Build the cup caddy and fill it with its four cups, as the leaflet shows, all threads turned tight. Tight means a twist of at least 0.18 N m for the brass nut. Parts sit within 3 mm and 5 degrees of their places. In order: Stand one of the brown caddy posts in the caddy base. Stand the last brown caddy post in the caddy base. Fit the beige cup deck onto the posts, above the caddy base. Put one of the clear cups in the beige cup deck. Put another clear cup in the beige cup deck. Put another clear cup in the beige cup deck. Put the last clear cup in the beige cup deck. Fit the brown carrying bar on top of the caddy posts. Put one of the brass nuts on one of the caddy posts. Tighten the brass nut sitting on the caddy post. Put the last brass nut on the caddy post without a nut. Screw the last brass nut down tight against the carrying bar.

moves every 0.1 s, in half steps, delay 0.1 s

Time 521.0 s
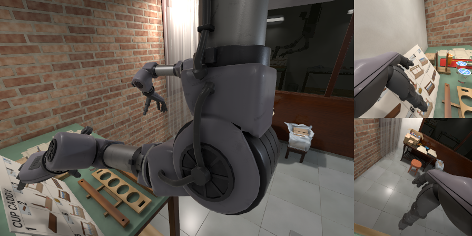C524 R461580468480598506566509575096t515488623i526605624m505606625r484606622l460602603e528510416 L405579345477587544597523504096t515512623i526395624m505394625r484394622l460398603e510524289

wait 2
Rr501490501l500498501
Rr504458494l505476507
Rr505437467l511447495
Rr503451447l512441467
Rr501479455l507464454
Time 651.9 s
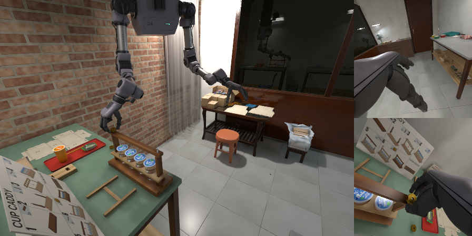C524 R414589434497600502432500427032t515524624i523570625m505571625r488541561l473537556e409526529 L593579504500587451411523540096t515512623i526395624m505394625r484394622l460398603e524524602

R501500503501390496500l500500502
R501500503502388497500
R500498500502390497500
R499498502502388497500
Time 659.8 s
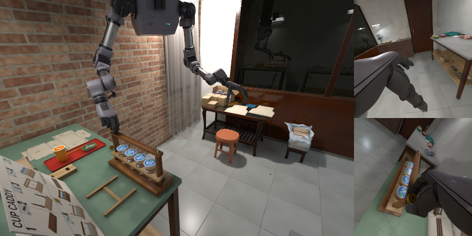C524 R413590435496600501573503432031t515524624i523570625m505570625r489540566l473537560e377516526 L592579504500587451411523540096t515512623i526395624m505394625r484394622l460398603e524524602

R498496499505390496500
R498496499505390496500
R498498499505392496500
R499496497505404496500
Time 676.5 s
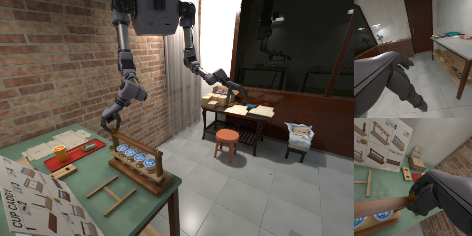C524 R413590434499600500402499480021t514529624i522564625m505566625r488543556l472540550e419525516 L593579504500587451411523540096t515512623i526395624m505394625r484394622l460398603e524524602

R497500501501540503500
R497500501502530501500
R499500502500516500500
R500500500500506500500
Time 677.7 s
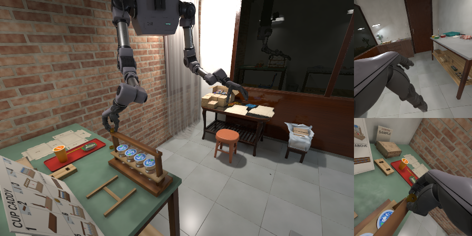C524 R413590434498600500408498540021t513529624i522563625m505566626r488543556l472540550e424519500 L593579504500587451411523540096t515512623i526395624m505394625r484394622l460398603e524524602

R497500501502542501500t509529488
R499500502502532501500
R499500502500526500500
R499500502500516500500
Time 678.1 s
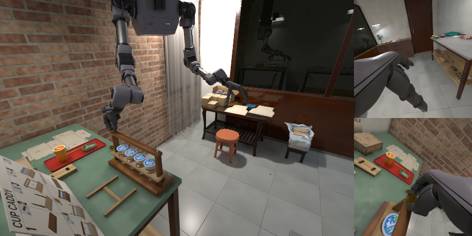C524 R413590434498600501425498566021t512529624i522563625m505566626r488543556l472540550e425516493 L593579504500587451411523540096t515512623i526395624m505394625r484394622l460398603e524524602

hold
Rt511530488m500482492
hold
Rt509523493i499491497m500486495
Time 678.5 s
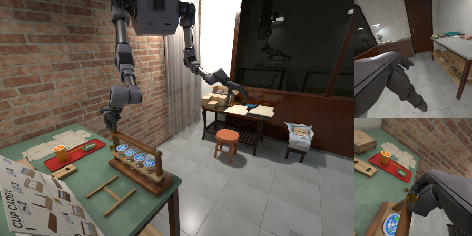C524 R413590434498600501429498571021t512529624i522563625m505566626r488543556l472540550e425515491 L593579504500587451411523540096t515512623i526395624m505394625r484394622l460398603e524524602

R500498500t502508498i500497499m500495498
Rt499500500i500501500m500501500
R500496500t499500500
R500494500t501500500i500501500m500501500
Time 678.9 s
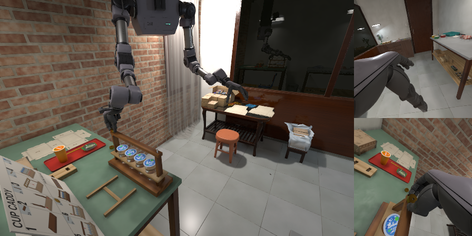C524 R413590434498600501429498571023t511527624i522564625m505567626r488543556l472540550e425515491 L593579504500587451411523540096t515512623i526395624m505394625r484394622l460398603e524524602

R499482502i500501500m500501500
R503472507500498500500t501498499i500503500m500503500
R512474529500486500500t501494500i501507500m500506500r500499503l500499502
R524488554500474500500t502491500i501510500m500508499r500498506l500499504
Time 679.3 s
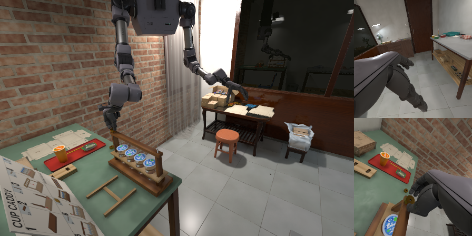C524 R413586434498600501429498571026t512526624i522566625m505569626r488543556l472540550e423516493 L592579504500587451411523540096t515512623i526395624m505394625r484394622l460398603e524524602

R532518576500468500500t502490500i501511500m500510499r500497507l500499505
R534542580500464500500t502493500i501508500r500499505l500499505
R533556581501462498500m500503500r500500504l500499504
R526556577499462497500l500499503
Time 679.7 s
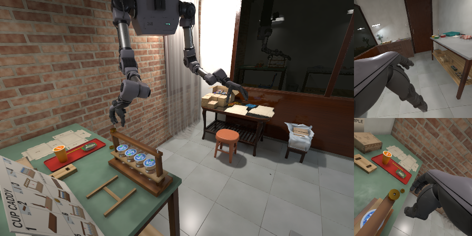C524 R419588447498600501416498554049t514515624i523578625m505580625r489540563l473539556e425523511 L592579504500587451411523540096t515512623i526395624m505394625r484394622l460398603e524524602

R513556568498460499500r500500502l500499502
R501556558500460500500
R485554545500462500500
R471552534498464499500
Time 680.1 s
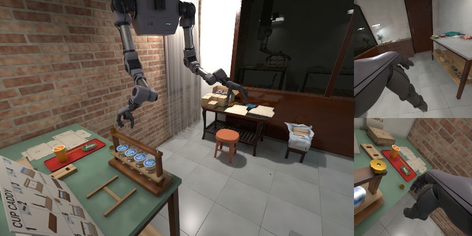C524 R422600462498600500404498528051t515514624i523580625m505580625r489540566l473537559e427526528 L593579504500587451411523540096t515512623i526395624m505394625r484394622l460398603e524524602

R454556527501462498500
R442554515501462498500
R426554504500462500500
R417554499498462499500
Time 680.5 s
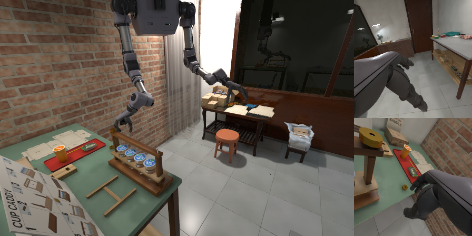C524 R414611467499600501400499502051t515514624i523580625m505580625r489540566l473537559e420526537 L593579504500587451411523540096t515512623i526395624m505394625r484394622l460398603e524524602

R415552495498464499500
R421550494498466499500
R434548495500472500500
R452542497501480498500
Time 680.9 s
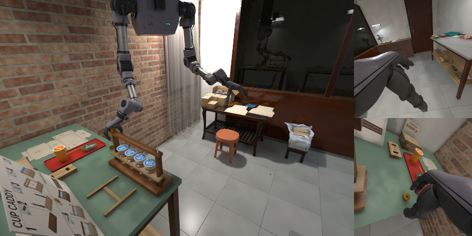C524 R397622467499600500403499476051t515514624i523580625m505580625r489540566l473537559e409526537 L593579504500587451411523540096t515512623i526395624m505394625r484394622l460398603e524524602

R473532497500488500500
R489524498
R500512500
hold
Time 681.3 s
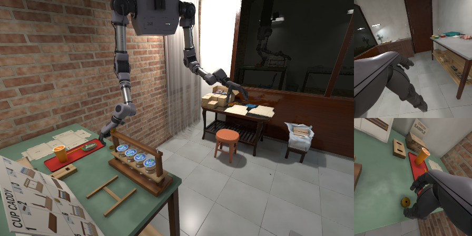C524 R390630466499600500406500466051t515514624i523580625m505580625r489540566l473537559e406526533 L592579504500587451411523540096t515512623i526395624m505394625r484394622l460398603e524524602

hold
R498508499499500497500t500502500i500498500m500499500
R498518499t500505500i500495500m500495500
R498526499t500509500i499492500m500492500
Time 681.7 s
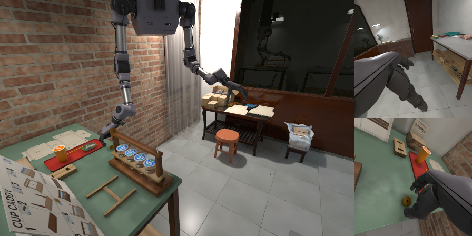C524 R390631466500600500406500466049t515515624i523579625m505579625r489540566l473537559e407526533 L593579504500587451411523540096t515512623i526395624m505394625r484394622l460398603e524524602

R500530500t500510500i499490500m500490500
R501526498t500510500i499490500m500489500
R501516498t500509500i499490500m500489500
R500508500t500508500i500495500m500495500
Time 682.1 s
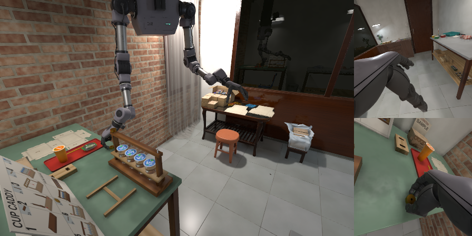C524 R390637466501600500406501466026t515526624i522567625m505567625r489540566l473537559e410526527 L593579504500587451411523540096t515512623i526395624m505394625r484394622l460398603e524524602

R500502500500498500500t500499500i500500499m500499500
R501502503t501507498i500498499m500497498r500500499l500500499
Rt501514495i500494498m500493496r500500497l500500498
Rt502519494i499491498m500491496l500500497
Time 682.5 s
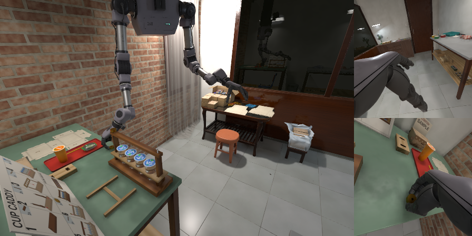C524 R390637466501600500406500465023t515527624i522564625m505565625r489540565l473537559e410526525 L593579504500587451411523540096t515512623i526395624m505394625r484394622l460398603e524524602

Rt501518495r500500497
Ri499491498m500490497r500500497l500500498
Rl500500498
Rr500500497l500500498
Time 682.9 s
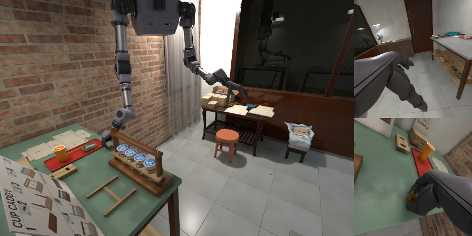C524 R390637466501600500406500465021t515528624i522563625m505565625r489540561l473537556e410526525 L593579504500587451411523540096t515512623i526395624m505394625r484394622l460398603e524524602

hold
R500498500r500501497l500501498
R500486500
R502468497
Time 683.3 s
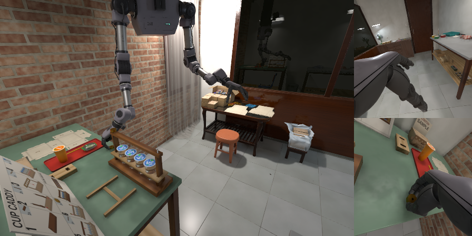C524 R390636466501600500406501465021t515528624i522563625m505565625r488541558l473538553e410526527 L593579504500587451411523540096t515512623i526395624m505394625r484394622l460398603e524524602

R505440489500494500500r500501498l500501499
R513418480500488500500
R522406466500480500500
R532402454500472500500r500501500l500501499
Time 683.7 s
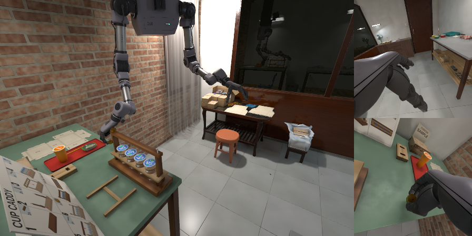C524 R392624463501600500408501460021t515528624i522563625m505565625r488542556l473539552e405526536 L592579504500587451411523540096t515512623i526395624m505394625r484394622l460398603e524524602

R537404447500468500500
R537406447500468500500
R537406447500468500500
R537404447500466500500
